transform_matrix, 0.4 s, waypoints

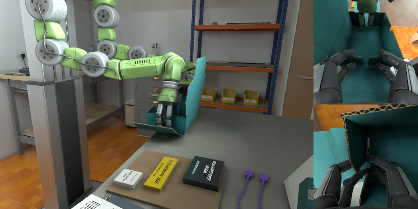R 537 -119 870, 3 -34 -94, 1 94 -34, 0, tips 19 -9 142, 18 5 140, -18 17 144, -18 3 143. L 535 109 910, 1 -82 -57, -100 -1 0, 54, tips 19 37 147, 18 -33 146, -18 -32 146, -18 34 146. Base. Camera 806 -889 1189, -36 89 -27, 93 37 1
right matrix: -1.000 0.008 0.025 0.537 -0.001 0.941 -0.337 -0.119 -0.026 -0.337 -0.941 0.870; gripper: 0.000; thumb: 0.019 -0.009 0.142; index: 0.018 0.005 0.140; middle: -0.018 0.017 0.144; ring: -0.018 0.003 0.143
left matrix: 0.000 -1.000 0.007 0.535 -0.574 -0.006 -0.819 0.109 0.819 -0.004 -0.574 0.910; gripper: 0.054; thumb: 0.019 0.037 0.147; index: 0.018 -0.033 0.146; middle: -0.018 -0.032 0.146; ring: -0.018 0.034 0.146
base: 0.000 0.000 0.000

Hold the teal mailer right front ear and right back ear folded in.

right matrix: -0.999 -0.014 -0.039 0.536 0.000 0.941 -0.339 -0.116 0.041 -0.339 -0.940 0.858; thumb: 0.019 0.001 0.137; index: 0.018 -0.009 0.133; middle: -0.018 -0.010 0.130; ring: -0.018 0.030 0.123
left matrix: 0.006 -1.000 0.005 0.535 -0.572 -0.007 -0.820 0.109 0.820 0.002 -0.572 0.907; gripper: 0.057; thumb: 0.018 0.036 0.147; index: 0.018 -0.036 0.146; middle: -0.018 -0.036 0.147; ring: -0.018 0.037 0.147
